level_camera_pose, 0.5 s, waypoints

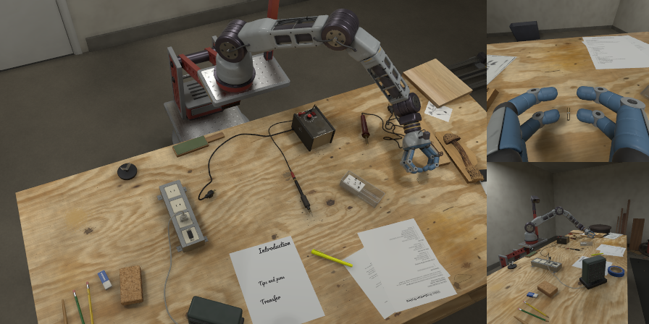R 697 1326 932, 23 49 -84, -97 0 -26, 25, tips 18 -21 131, 18 20 131, -18 20 130, -18 -20 130. Camera 1380, 3 81 59, 100 -4 0
R674832483523549416403500474025t500500500i500500500m500500500r500500500

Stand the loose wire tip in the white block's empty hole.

R675838481522544413403500475018t500504499i500495499m500496500r500504500
